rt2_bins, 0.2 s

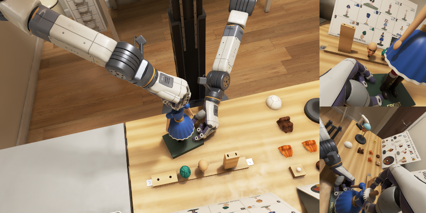R 442 -150 263, 1 1 -100, 28 96 1, 17, tips 15 24 124, 16 68 125, 7 45 62, -10 42 56, -22 41 51. L 434 -109 29, 21 -80 -56, -97 -25 -1, 17, tips 17 -24 125, 16 -69 125, 7 -44 74, -10 -40 66, -21 -39 59. Base. Camera 854 -178 861, -57 -3 -82, 16 97 -15

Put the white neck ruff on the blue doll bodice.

0 129 128 125 128 128 129 250 128 128 128 128 128 128 128 128 128 128 128 128 128 128 128 128 128 128 128 128 128 210 127 128 128 128 128 128 128 128 128 128 128 128 128 128 128 128 128 128
